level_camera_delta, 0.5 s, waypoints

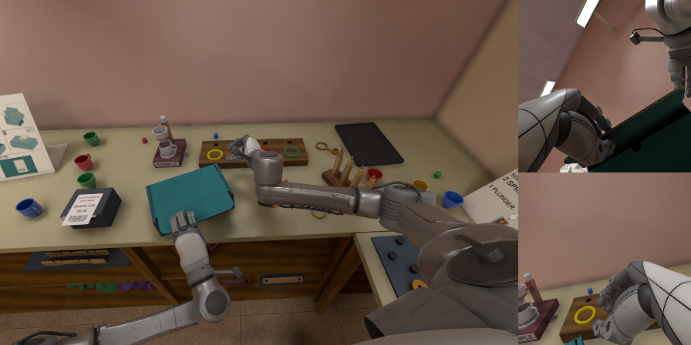R -97 534 605, -69 65 32, 28 -17 94, 19, tips 16 33 134, 25 68 135, 7 69 135, -11 69 132. L -202 572 365, -42 31 85, 19 95 -26, 3, tips 17 -43 133, 26 -62 136, 6 -63 134, -11 -63 131. Base. Head -22 46. Camera 674, 0 72 69, 100 0 0

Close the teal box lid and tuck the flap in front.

R407506544493452473500t500500500i500501500r500500500 L507497489483501489529t498514501i499487500m501487501r500487500 B500500500
